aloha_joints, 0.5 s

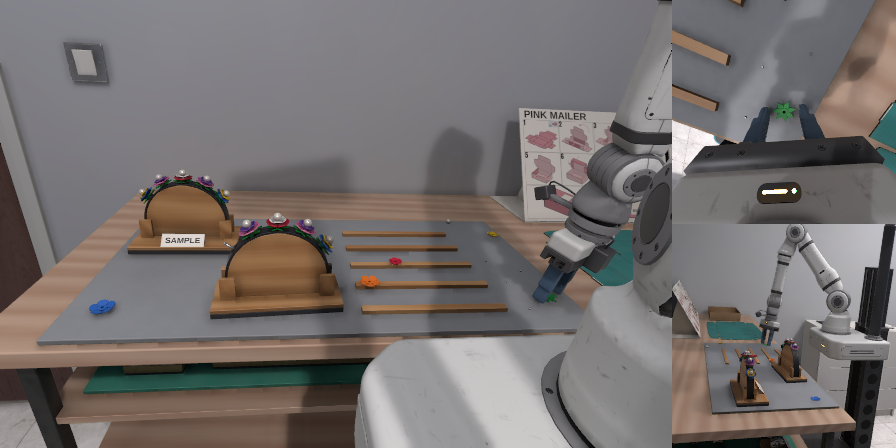R joints 32 33 139 69 10 -127, 386 -160 25, 16 8 -98, 46 -89 0, 42. Torso joints 538. Base. Camera -102 277 367, 91 -12 -41, -10 -99 5
[0.552, 0.569, 2.419, 1.196, 0.166, -2.216, 0.39, 0.538, 0.000, 0.000, 0.000]

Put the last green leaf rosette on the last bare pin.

[0.549, 0.577, 2.418, 1.236, 0.161, -2.256, 0.30, 0.538, 0.000, 0.000, 0.000]
